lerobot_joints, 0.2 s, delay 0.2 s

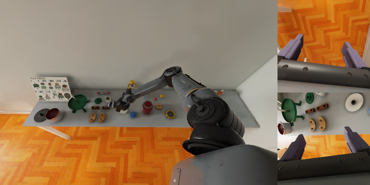R joints 38 61 -71 96 -25 -43 -17, 529 -392 325, 56 -16 -82, -80 -37 -47, 94. L joints 25 4 5 79 42 -102 137, 564 343 385, 11 -10 -99, 8 -99 10, 94. Torso joints 785. Base. Head -68 54. Camera 188 -68 1109, 22 -55 -81, -93 -38 0
{"right_j1.pos": 37.6, "right_j2.pos": 61.2, "right_j3.pos": -71.3, "right_j4.pos": 95.5, "right_j5.pos": -24.8, "right_j6.pos": -43.0, "right_j7.pos": -17.2, "right_grip.pos": 100, "left_j1.pos": 24.9, "left_j2.pos": 4.2, "left_j3.pos": 5.2, "left_j4.pos": 79.3, "left_j5.pos": 42.3, "left_j6.pos": -101.5, "left_j7.pos": 136.9, "left_grip.pos": 100, "t1.pos": 785.4, "forward.pos": 0.0, "left.pos": 0.0, "turn_left.pos": 0.0, "pan.pos": -67.9, "tilt.pos": 53.8}

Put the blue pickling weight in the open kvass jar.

{"right_j1.pos": 41.8, "right_j2.pos": 70.3, "right_j3.pos": -80.0, "right_j4.pos": 97.2, "right_j5.pos": -31.8, "right_j6.pos": -36.6, "right_j7.pos": -36.5, "right_grip.pos": 100, "left_j1.pos": 24.9, "left_j2.pos": 4.1, "left_j3.pos": 5.3, "left_j4.pos": 79.2, "left_j5.pos": 42.3, "left_j6.pos": -101.4, "left_j7.pos": 136.9, "left_grip.pos": 100, "t1.pos": 786.1, "forward.pos": -0.1, "left.pos": 0.0, "turn_left.pos": 0.0, "pan.pos": -67.9, "tilt.pos": 53.8}
